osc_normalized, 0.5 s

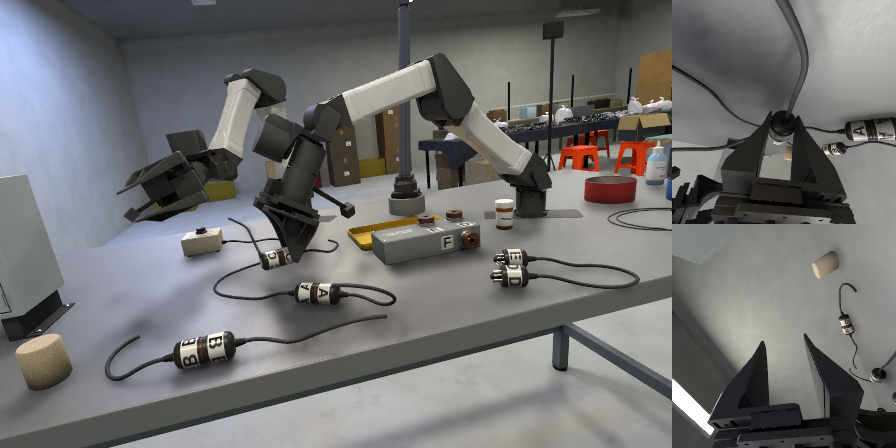R 556 -351 167, 93 36 -5, -15 26 -95, 50. L 438 -125 38, 40 -35 -85, 64 77 -2, 31. Camera 977 197 250, -89 -38 -26, -36 92 -12

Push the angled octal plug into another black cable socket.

[0.000, 0.000, 0.000, 0.000, 0.000, 0.000, -0.33, 0.014, -0.006, -0.134, 0.156, -0.091, -0.014, 0.45]
